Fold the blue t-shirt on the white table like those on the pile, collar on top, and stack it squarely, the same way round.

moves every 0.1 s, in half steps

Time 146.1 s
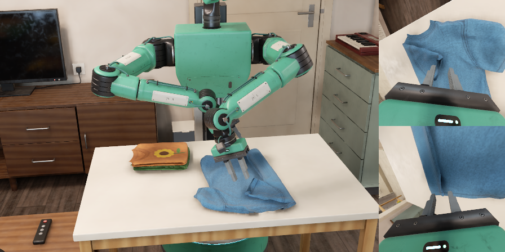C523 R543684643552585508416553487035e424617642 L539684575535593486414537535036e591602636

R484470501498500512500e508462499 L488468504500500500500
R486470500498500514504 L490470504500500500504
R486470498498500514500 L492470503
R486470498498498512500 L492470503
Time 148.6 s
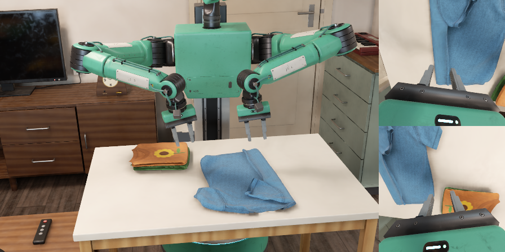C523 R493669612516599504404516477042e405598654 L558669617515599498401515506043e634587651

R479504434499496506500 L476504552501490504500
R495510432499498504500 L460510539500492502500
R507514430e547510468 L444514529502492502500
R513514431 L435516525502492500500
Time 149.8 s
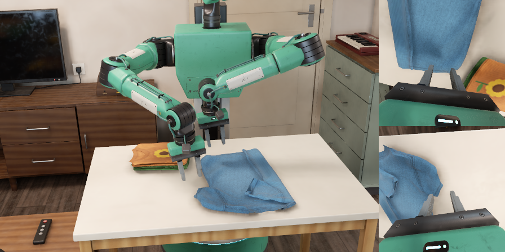C523 R499681570511599503404512475042e434609639 L520682632513599501401513489043e600594638

R527534477 L436534492e435528488
R525530478 L440530491
R516518487 L463518496
L488506500
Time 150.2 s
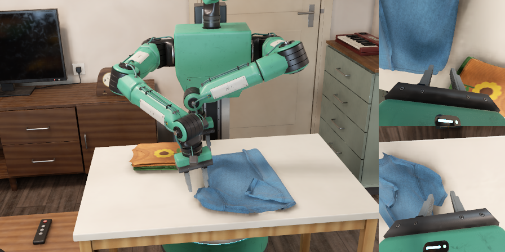C523 R504687565511599503404512475042e442614637 L508688630513599501401513489043e588599636

hold
hold
hold
hold
hold
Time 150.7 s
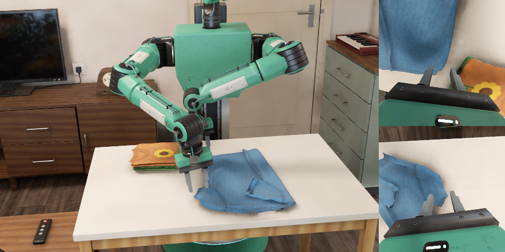C523 R504688565511599503404512475042e442614637 L508688630512599501401513489043e588599636

R502508502 L502506502
R502516502 L502516502
R505522503 L502520502
R502520502 L502520500
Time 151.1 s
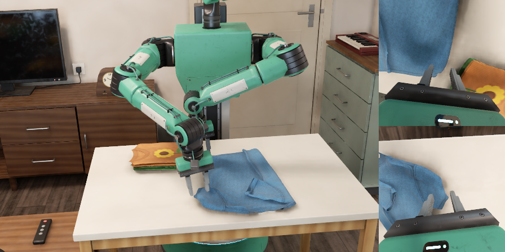C523 R504692565511599503404512475042e442616636 L508692630513599501401513489043e588601636

R502520502 L500520502500498502500
R502520502 L500520502
R504520501 L502518502
R504518501 L502516502
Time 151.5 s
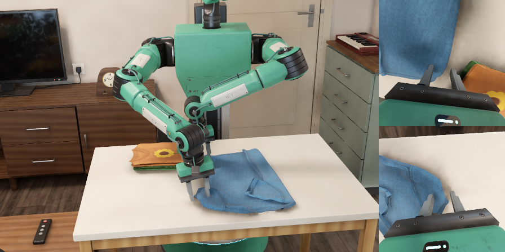C523 R505696565511599503404512475042e444619636 L508696629512599502401512488043e588604635

R503510504 L502510502
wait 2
L500498502
hold
R502500502 L500500502
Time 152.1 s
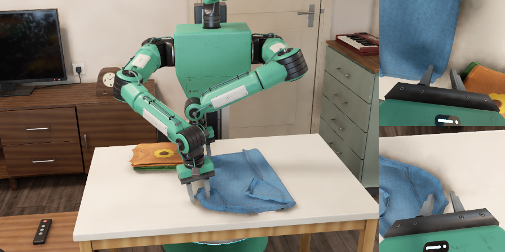C523 R505697565511599503404512475042e444620636 L509697629512599501401512488043e587605635

R502502502 L500502502
R501504504 L502504502
R501504504 L502504502
R500504502
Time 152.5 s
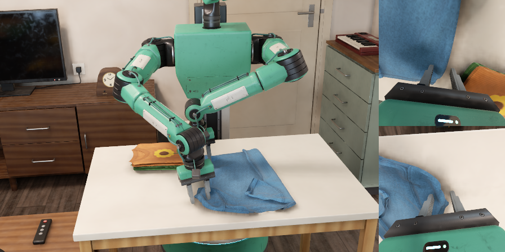C523 R505699565511599503404512475042e444621636 L509698629512599501401512488043e587606635

R502502502 L500502502
R502502502 L500502502
L502504502
R500504502
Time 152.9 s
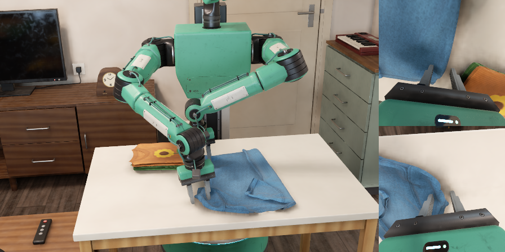C523 R505699565511599503404511475042e444621636 L509698629511599501401511488043e587606635

hold
R500504502502500498500
hold
hold
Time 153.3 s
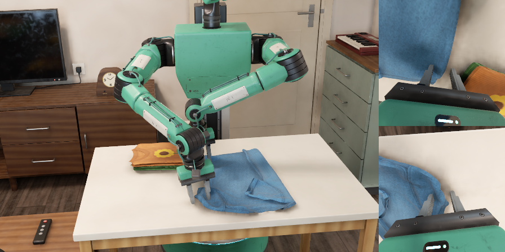C523 R505699565512599503404512475042e444621636 L509698629511599501401511488043e588606635

R502504502500500500496 L502504502500500498494
R505502503 L504502501
R509502503500498500494 L509502503500500500489
R511502504 L511502502
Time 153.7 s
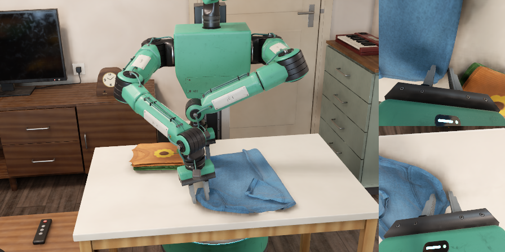C523 R506699565511599503404511475033e445621636 L509699630511599501401511488032e588606635

R511500504500500498495 L509500503500500498495
R509500505 L509500503
R507500503500500498493 L509500503502500500493
R507500505 L509502503
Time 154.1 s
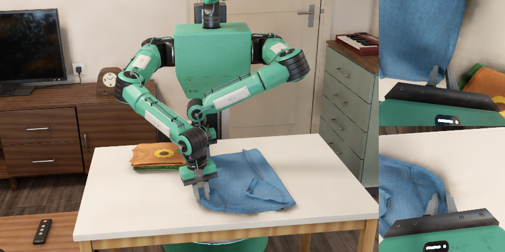C523 R507699566512599503404512475021e445622636 L511699630511599502401511488020e589606635

R507500505500500500495 L508500501500500500496
R507500503 L508500501
R507502503500500500495 L509500503500500498495
R507502503 L509502503
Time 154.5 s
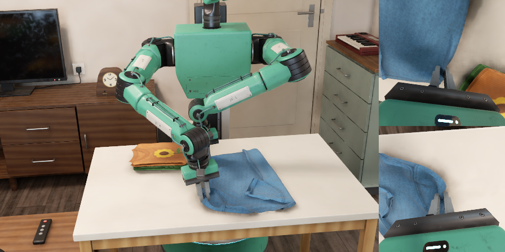C523 R509699566512599503404513475011e446622636 L512699630512599501401512488011e590606635

R505502503500500502494 L507500503500500500494
R507502505500500502494 L509500503500500500494
R507502503 L508502501
R505502503
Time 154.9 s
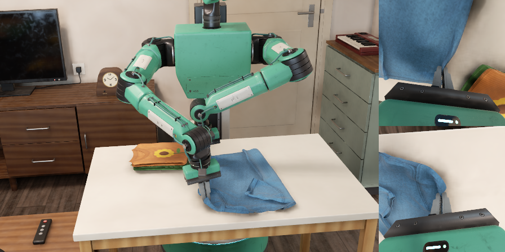C523 R510699566512599503404512475004e447622636 L513699630512599501401512488004e592606635

hold
hold
R503486504 L500492502499498506500
R505468503500500502500 L500484502498496512500
R504458501499502504500 L500478502498496514500
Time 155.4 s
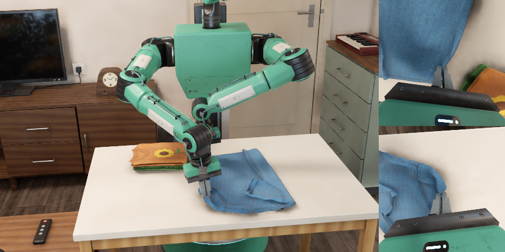C523 R510697567511599503404512475004e447620636 L513698630509600501401509487004e595605635

R507456503499502504500 L501478504498496514500
R513462504499502504500 L503480504498496514500
R521466505497502505500 L505482503498498514500
R528472508 L509484505496500515500
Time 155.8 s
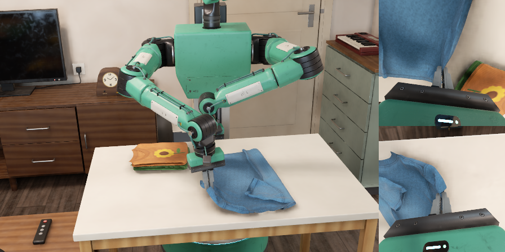C523 R513688567508600501403508477004e448616635 L514693630497600500401497484004e602604636

R530472507496502503500e524480498 L513484504496500515500
R532474507494502503500 L513484504498500514500
R534476507494502503500 L511484504498500514500
R534482507496504503500 L513488504498500514500e540500510
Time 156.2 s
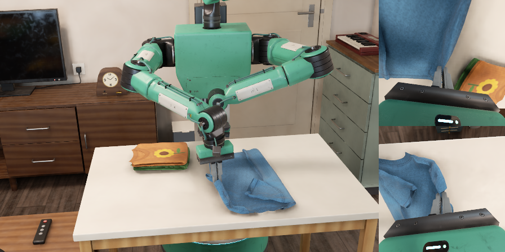C523 R520683568506600498403505478004e453611635 L516690631486599498402486485004e612604638

R536488508496504503500 L517492505498500514500
R538492508495504505500 L519492505499500516500
R538492508495504505500 L517492505499500516500
R538492508497504505500 L517492505496500515500
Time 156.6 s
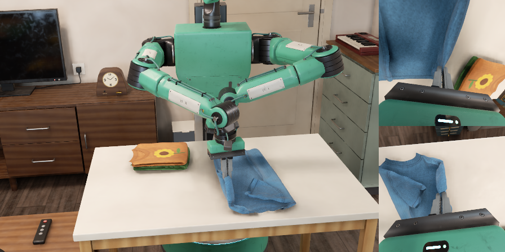C523 R528681569503600495402502481004e459609635 L520689631474597496405474485004e622605642

R536492508496506503500 L517494505496500515500
R536496508496506503500 L517498505498500514500
R536502508496504503500 L517502505498500514500
R538506508496504503500 L517504505498500514500
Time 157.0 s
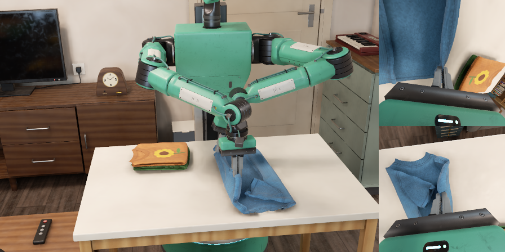C523 R536681571500600492401499484004e466609635 L524688632464593494408463486004e632608646

R538504510496504503500 L517504505498500514500
R536504510496506503500e543504503 L517502505498500514500
R536506508496506503500e545504505 L515502508498500514500
R534510509496504503500 L515506506498498512500
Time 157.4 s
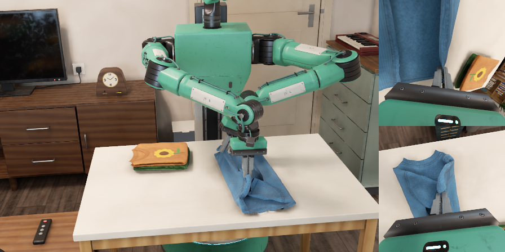C523 R544682572498599490401497488004e475610636 L528689633455589493412455486004e641613651

R532516509496504503500 L515510504496500513500
R530520507494504503500 L513512506498500512500
R530520507494504503500 L513510504498500512500
R528522508496504503500 L511510504498500512500
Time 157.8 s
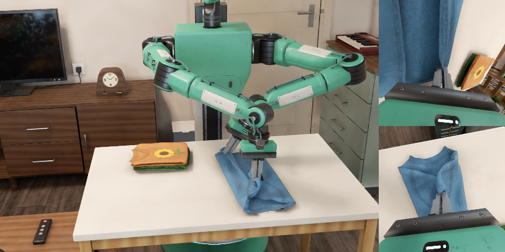C523 R552686573495599487401494492004e482612637 L532692634446584491417445487004e648617656

R526524508496504503500 L511512506498500511500
R521528507496504503500 L513512506498500511500
R517528507496502503500 L511512506499500508500e517512516
R509516507496502501500 L505506503e509502507
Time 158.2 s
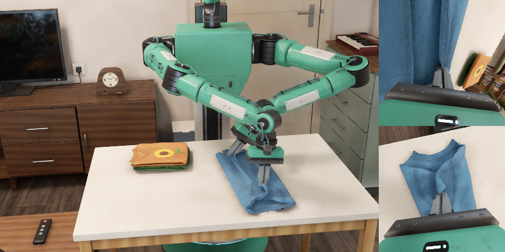C523 R557693575493599485401492494004e489617639 L535695635440579490422439488004e653621661

R501504504 L498500502
hold
hold
hold
hold
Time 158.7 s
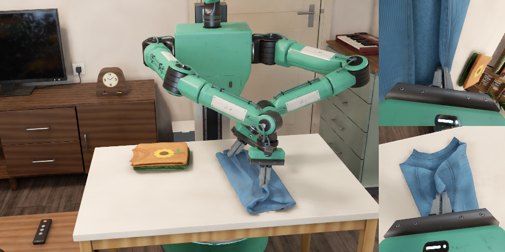C523 R558694575493598484400492495004e489617639 L535695635439579490422439488004e653621661

hold
R496496503
R494496501 L496500503
hold
hold
